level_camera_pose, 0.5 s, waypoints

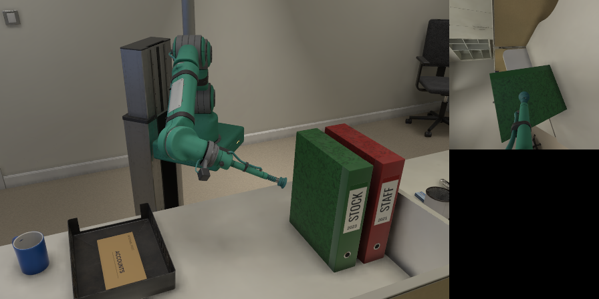R 158 578 940, 91 41 2, -41 91 -3, 40. Camera 824, 0 45 89, 100 1 0
R540644485591541502459591497040

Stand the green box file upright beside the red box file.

R538643484589547500454588496040
